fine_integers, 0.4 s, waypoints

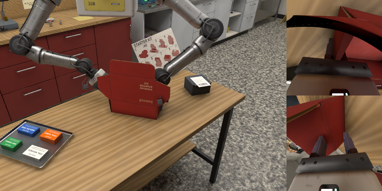R 249 25 96, 12 71 -69, -12 -68 -72, 50. L 298 303 30, 0 -1 -100, -17 -98 1, 9. Base. Camera 1319 316 740, -84 -8 -53, -10 100 0
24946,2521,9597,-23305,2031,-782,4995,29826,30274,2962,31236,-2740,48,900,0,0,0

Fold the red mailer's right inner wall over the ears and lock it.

25180,3685,9447,-23476,2023,-823,5497,29810,30237,2857,31234,-2730,4,33,0,-2,0
